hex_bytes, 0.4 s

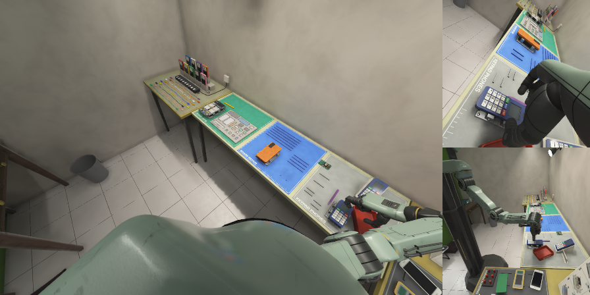R 606 700 179, 0 100 1, -56 -1 83, 35, tips 20 19 135, 21 93 136, 8 53 89, -13 48 79. Base. Head 40 52. Camera 805, 0 78 62, 100 0 0

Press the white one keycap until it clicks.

7FC7E77A18008008007E88297488728008BC875800800800800800800800800800800800
